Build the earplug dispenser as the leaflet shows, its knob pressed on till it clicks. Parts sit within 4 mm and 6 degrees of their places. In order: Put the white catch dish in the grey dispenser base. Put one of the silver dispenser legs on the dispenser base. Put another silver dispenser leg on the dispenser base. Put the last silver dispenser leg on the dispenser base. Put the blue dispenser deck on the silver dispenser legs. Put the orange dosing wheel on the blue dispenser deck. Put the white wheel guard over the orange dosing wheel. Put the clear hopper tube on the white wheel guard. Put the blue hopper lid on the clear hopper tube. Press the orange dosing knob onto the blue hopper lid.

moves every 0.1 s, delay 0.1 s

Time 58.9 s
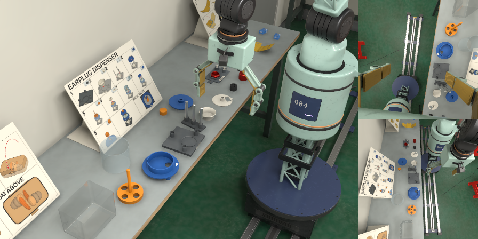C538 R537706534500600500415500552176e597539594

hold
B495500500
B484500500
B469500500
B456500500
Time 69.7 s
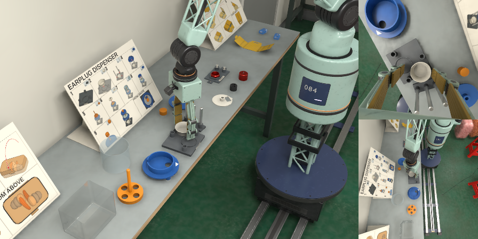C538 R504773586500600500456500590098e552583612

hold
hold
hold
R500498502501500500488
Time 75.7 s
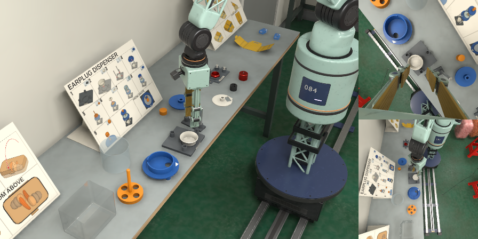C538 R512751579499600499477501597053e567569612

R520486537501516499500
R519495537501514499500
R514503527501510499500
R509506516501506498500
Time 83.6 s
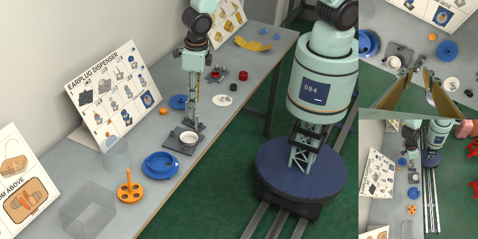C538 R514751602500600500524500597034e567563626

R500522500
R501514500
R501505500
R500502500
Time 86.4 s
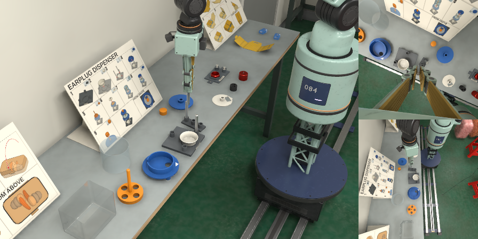C538 R506731594500600500524499597011e576556629

R472535474
R477539478
R480538482
R487530487
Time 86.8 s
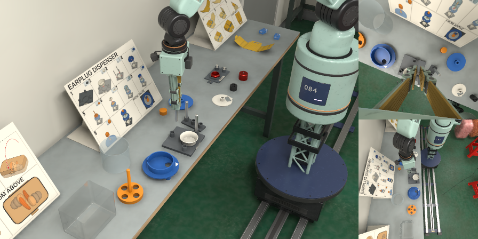C538 R495745584502600502524498597011e564569619

R492520492
R498510497
hold
hold
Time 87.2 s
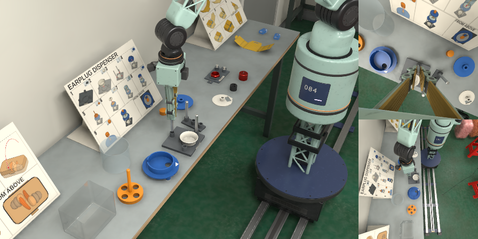C538 R492752582500600500524500597011e558576616

hold
R500503500
R499506500
R499508500
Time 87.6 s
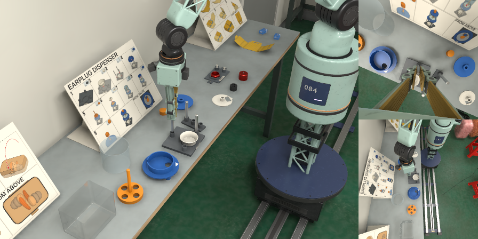C538 R492753582500600500524500597011e558576616

R500508500
R501509500
R500511500
R500510500
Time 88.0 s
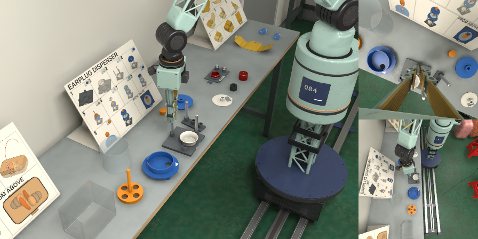C538 R492756582500600500524500597011e556578615

R500508500
R500504500
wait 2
R500502500500500500523
hold
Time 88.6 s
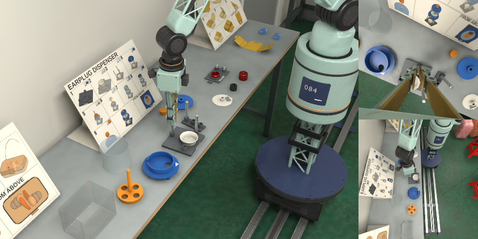C538 R492759582500600500524500597011e555580614

hold
hold
hold
hold
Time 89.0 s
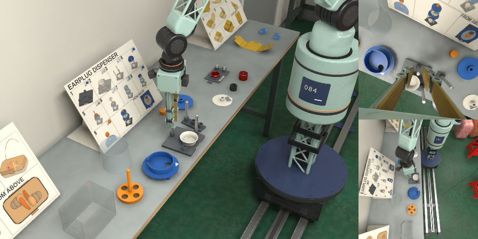C538 R492759582500600500524500597034e555580614

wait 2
R500494500
R500486500
R500474500
R501468502
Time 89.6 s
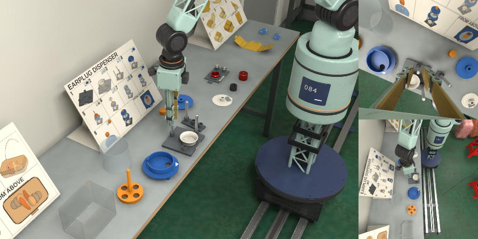C538 R492755582500600500524500597034e556578615

R508471513
R515479526
R520489537
R523496541
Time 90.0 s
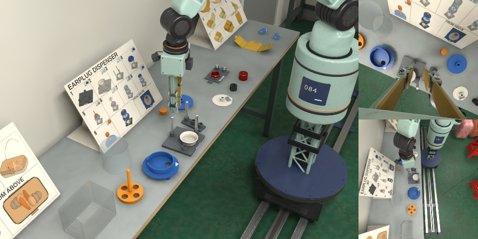C538 R496744589499600500524501597034e563569620

R523502541
R521506537
R515508526
R509509515
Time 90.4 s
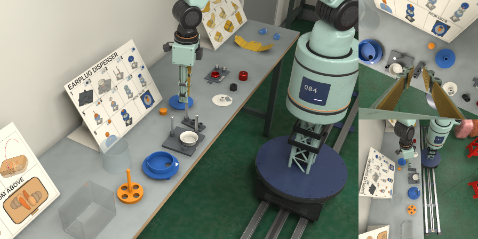C538 R506745605499600499524502597034e567563630

R503506506
hold
R500500500
hold
